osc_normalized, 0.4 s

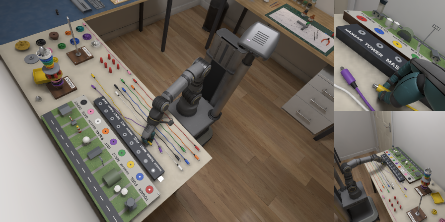R 496 114 12, -1 26 -97, 100 4 0, 1, tips 13 29 104, 14 48 105, 5 37 55. Base. Camera 805 411 987, -43 -33 -84, -75 65 13

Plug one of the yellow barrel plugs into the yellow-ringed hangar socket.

[-0.024, 0.001, -0.014, 0.003, -0.009, -0.307, 1.00, 0.000, 0.000, 0.000, 0.000, 0.000, 0.000, 0.000, 0.004, -0.012, 0.000, 0.000, 0.000]
